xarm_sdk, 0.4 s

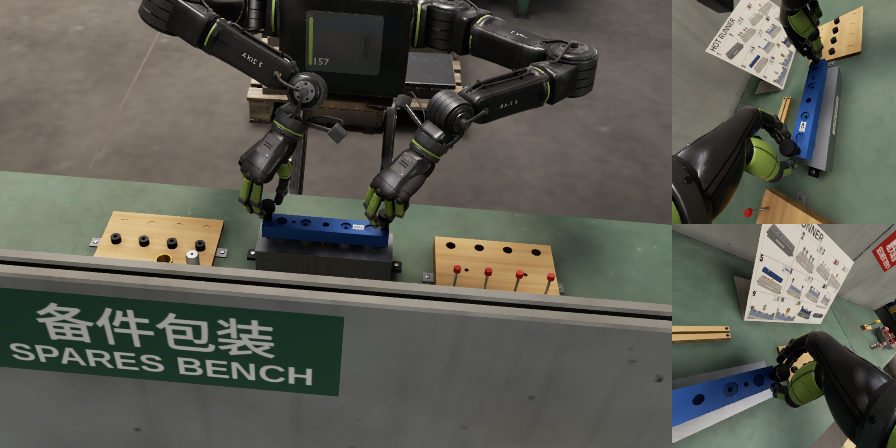R 503 -103 941, 0 -1 -100, 74 -67 1, 30, tips 16 25 124, 24 70 126, 6 69 125, -9 41 57, -22 41 52. L 504 119 940, 0 0 -100, -64 77 0, 31, tips 15 -24 124, 24 -70 126, 6 -69 125, -10 -41 61, -21 -40 55. Base. Camera 1545 74 1869, -73 -3 -68, -8 100 4
right.set_servo_cartesian([503.5, -102.6, 940.5, 179.6, 0.1, 48.0])
right.set_gripper_position(266)
right.move_thumb(15.6, 24.6, 123.8)
right.move_index(24.0, 69.9, 125.6)
right.move_middle(6.1, 69.4, 125.3)
right.move_ring(-9.2, 40.9, 57.4)
right.move_little(-22.1, 41.0, 51.7)
left.set_servo_cartesian([504.1, 118.9, 940.1, 179.8, 0.1, -139.9])
left.set_gripper_position(271)
left.move_thumb(15.5, -24.3, 124.3)
left.move_index(23.7, -70.3, 125.5)
left.move_middle(6.2, -69.5, 124.8)
left.move_ring(-9.9, -41.2, 60.6)
left.move_little(-21.2, -40.0, 54.8)
base.move(0.0, 0.0, 0.0)

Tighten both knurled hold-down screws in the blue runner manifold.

right.set_servo_cartesian([503.5, -102.7, 939.7, 180.1, 0.2, 87.2])
right.set_gripper_position(272)
right.move_thumb(14.6, 23.6, 124.8)
right.move_index(24.0, 69.7, 125.6)
right.move_middle(6.1, 69.2, 125.2)
right.move_ring(-10.3, 40.5, 62.3)
right.move_little(-21.2, 39.8, 57.6)
left.set_servo_cartesian([503.2, 118.7, 939.8, 179.6, 0.0, -100.8])
left.set_gripper_position(270)
left.move_thumb(15.6, -23.9, 124.3)
left.move_middle(6.1, -69.0, 124.7)
left.move_ring(-9.9, -41.3, 62.6)
left.move_little(-21.2, -40.0, 56.8)
base.move(0.2, -0.1, 0.0)
